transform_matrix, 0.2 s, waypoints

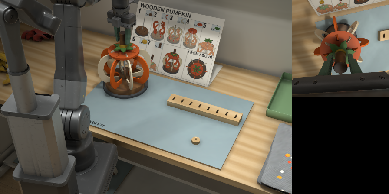R 536 -72 242, 0 0 -100, -39 -92 0, 38. Camera -962 -487 1137, 77 17 -61, 20 -98 -2
matrix: 0.922 -0.387 -0.001 0.536 -0.387 -0.922 -0.002 -0.072 0.000 0.002 -1.000 0.242; gripper: 0.038

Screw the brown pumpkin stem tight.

matrix: 0.973 -0.229 -0.001 0.536 -0.229 -0.973 -0.002 -0.073 -0.001 0.002 -1.000 0.242; gripper: 0.000
